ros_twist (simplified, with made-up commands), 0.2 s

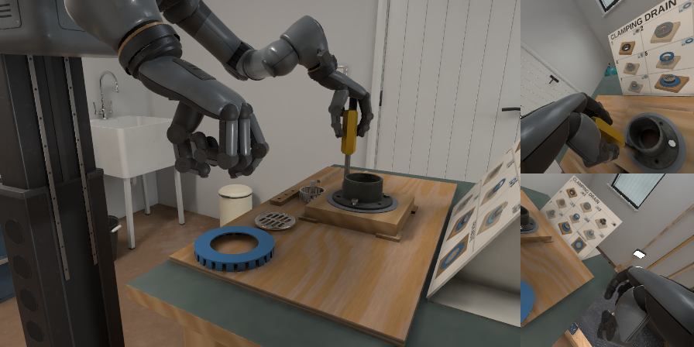R 482 -204 204, 0 0 -100, 99 16 0, 9, tips 17 29 107, 25 64 109, 6 44 75, -13 40 67. L 532 272 194, 2 0 -100, -74 -67 -1, 33, tips 16 -22 123, 26 -71 125, 6 -72 125, -13 -40 66. Base. Camera 690 -535 319, -41 87 -27, 91 42 0

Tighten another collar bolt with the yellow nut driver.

right_twist: {linear: {x: 0.000, y: 0.000, z: 0.000}, angular: {x: 0.00, y: 0.00, z: 0.00}}
right_gripper: {position: 0.009}
right_thumb: {thumb_x: 0.000, thumb_y: 0.000, thumb_z: 0.000}
right_index: {index_x: 0.000, index_y: 0.000, index_z: 0.000}
right_middle: {middle_x: 0.000, middle_y: 0.000, middle_z: 0.000}
right_ring: {ring_x: 0.000, ring_y: 0.000, ring_z: 0.000}
left_twist: {linear: {x: 0.000, y: 0.002, z: 0.000}, angular: {x: 0.00, y: 0.00, z: -0.11}}
left_gripper: {position: 0.024}
left_thumb: {thumb_x: 0.000, thumb_y: -0.010, thumb_z: 0.000}
left_index: {index_x: 0.000, index_y: 0.017, index_z: 0.000}
left_middle: {middle_x: 0.000, middle_y: 0.020, middle_z: 0.000}
left_ring: {ring_x: 0.000, ring_y: 0.000, ring_z: 0.000}
cmd_vel: {linear: {x: 0.000, y: 0.000}, angular: {z: 0.00}}
